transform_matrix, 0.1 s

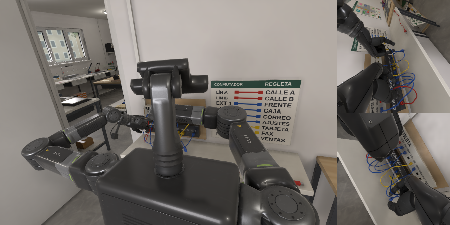R 457 218 1006, 8 -19 -98, 92 38 0, 7, tips 14 30 124, 22 58 127, 7 45 63, -10 42 56, -21 41 51. L 460 372 1025, 61 22 -76, -34 94 0, 9, tips 15 -30 124, 15 -64 125, 7 -44 75, -10 -40 66, -21 -39 60. Base. Camera -254 -143 1456, 84 40 -36, 40 -91 -10
right matrix: -0.373 0.925 0.079 0.457 0.905 0.381 -0.191 0.218 -0.207 0.001 -0.978 1.006; gripper: 0.007; thumb: 0.014 0.030 0.124; index: 0.022 0.058 0.127; middle: 0.007 0.045 0.063; ring: -0.010 0.042 0.056; little: -0.021 0.041 0.051
left matrix: -0.719 -0.338 0.607 0.460 -0.260 0.941 0.216 0.372 -0.645 -0.002 -0.764 1.025; gripper: 0.009; thumb: 0.015 -0.030 0.124; index: 0.015 -0.064 0.125; middle: 0.007 -0.044 0.075; ring: -0.010 -0.040 0.066; little: -0.021 -0.039 0.060
base: 0.000 0.000 0.000

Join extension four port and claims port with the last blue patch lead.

right matrix: -0.374 0.924 0.080 0.447 0.904 0.382 -0.190 0.218 -0.207 0.001 -0.978 1.007; gripper: 0.011; thumb: 0.012 0.023 0.124; index: 0.022 0.055 0.126; little: -0.020 0.040 0.052
left matrix: -0.719 -0.338 0.607 0.460 -0.260 0.941 0.216 0.372 -0.644 -0.002 -0.765 1.025; index: 0.015 -0.064 0.126; middle: 0.006 -0.044 0.075
